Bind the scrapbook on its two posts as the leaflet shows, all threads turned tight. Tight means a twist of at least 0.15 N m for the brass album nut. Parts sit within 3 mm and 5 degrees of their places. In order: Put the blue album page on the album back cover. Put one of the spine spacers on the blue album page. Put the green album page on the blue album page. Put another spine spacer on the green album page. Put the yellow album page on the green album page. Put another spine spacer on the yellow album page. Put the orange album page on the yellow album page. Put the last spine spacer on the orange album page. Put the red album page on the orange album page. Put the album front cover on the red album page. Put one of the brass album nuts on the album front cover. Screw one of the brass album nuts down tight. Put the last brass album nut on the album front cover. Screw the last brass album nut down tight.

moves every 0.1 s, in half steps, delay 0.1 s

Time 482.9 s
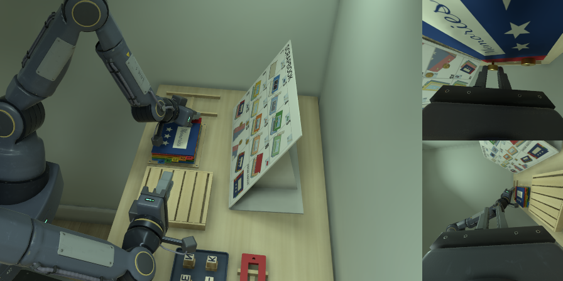C541 R483686435522500598500600500015e415633360 L493726541547557567419500558023e436619500

L499508499
hold
hold
L497502500500500500510
hold
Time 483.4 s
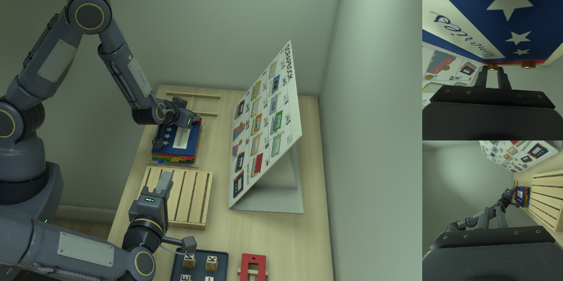C541 R483686435522500598500600500015e415633360 L493727541547557567419500558023e437621499

hold
hold
hold
hold
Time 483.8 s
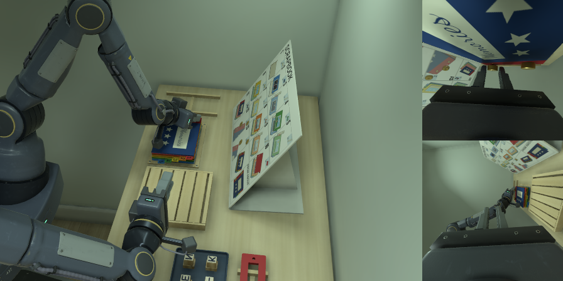C541 R483686435522500598500600500015e415633360 L493728541547557567419500558032e438621499

hold
L499498499493500504500
L497498500486500509500
L499498501479500516500
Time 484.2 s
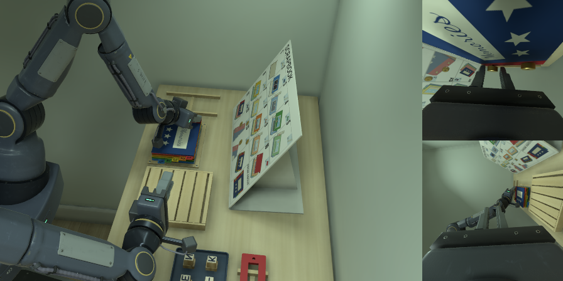C541 R483686435522500598500600500015e415633360 L493728541546560565419500558033e437620499

L496500501473500519500
L499498499469500520500
L499498499468500522500e472490534
L499500496466502523500
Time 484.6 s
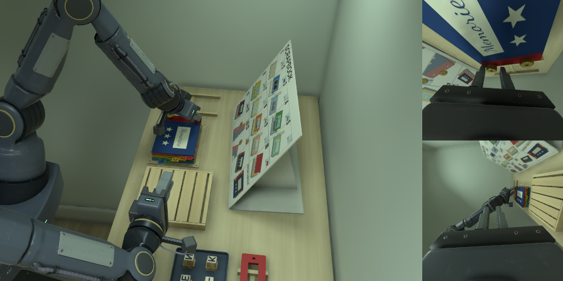C541 R483686435522500598500600500015e415633360 L493728542537577552418500558033e431617502

L496502499468502525500
L496502496468502525500
L496502493465500525500
L496502493466500523500
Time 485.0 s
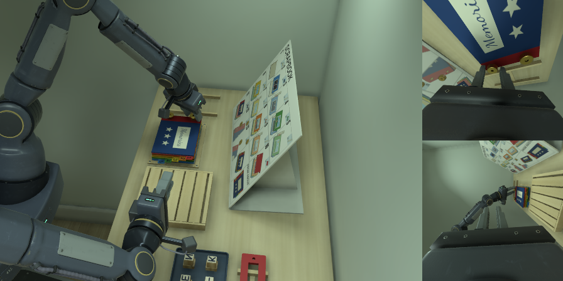C541 R483686435522500598500600500015e415633360 L493728541523592532419500558033e426617513

L496504496466500523500
L496504496468502522500
L497502497471502522500
L499498496478502517500
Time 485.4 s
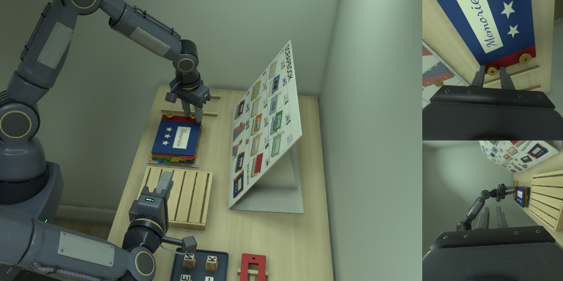C541 R483686435522500598500600500015e415633360 L492729541507599509419500558033e427622521

L499498496485500510500
hold
hold
L499498499500500500500
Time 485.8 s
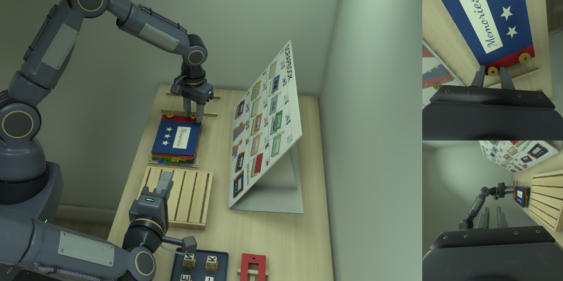C541 R483686435522500598500600500015e415633360 L492729541500600500419500558033e430626525

hold
hold
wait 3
L497498500500492500500
L497498500500456500500
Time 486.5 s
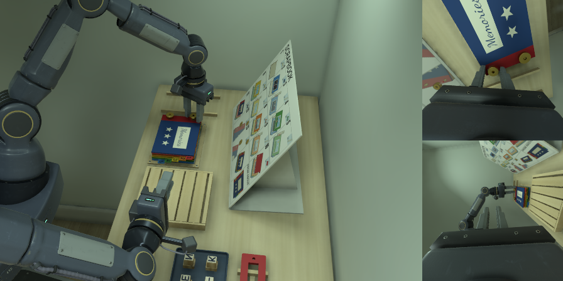C541 R483686435522500598500600500015e415633360 L493729541500600500419500558033e430626525

L497498500500414500500
L497498497500390500500
L499498499500386500500
L499498499500388500500
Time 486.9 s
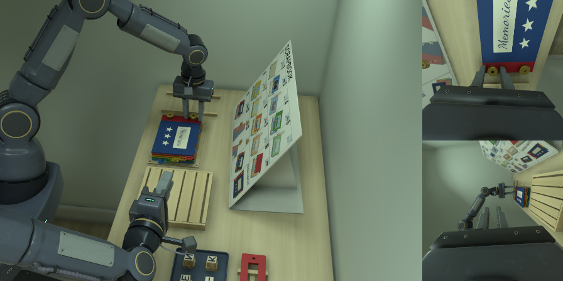C541 R483686435522500598500600500015e415633360 L492729541500600500401500511033e431625522

L497498500501388501500
L496498499501388501500
L499498499500388500500
L499498499500388500500
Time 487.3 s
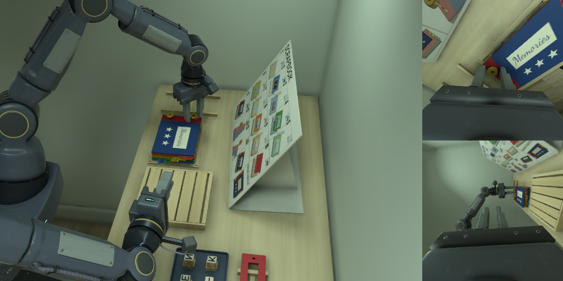C541 R483686435522500598500600500015e415633360 L492729541500600500424500435033e433624518

L497498500500388500500
L497496500500388500500
L497496500500388500500
L499498499500390500500
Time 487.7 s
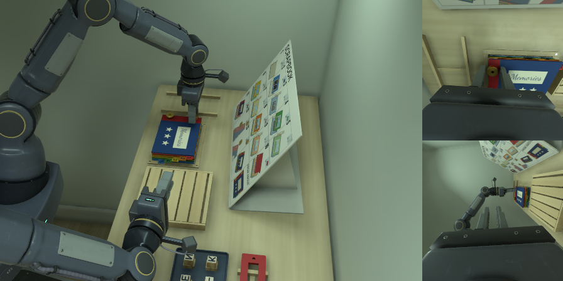C541 R483686435522500598500600500015e415633360 L492729541500600500495500400033e435624514

L497498497500388500500
L497498497500388500500
L499498499500386500500
L499498499500388500500
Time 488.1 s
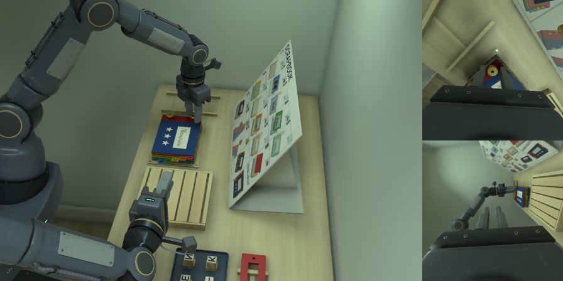C541 R483686435522500598500600500015e415633360 L492729541500600500568500427033e438624508

L497498500500386500500
L497498500500388500500e521510464
L497498500500386500500
L499498499500388500500
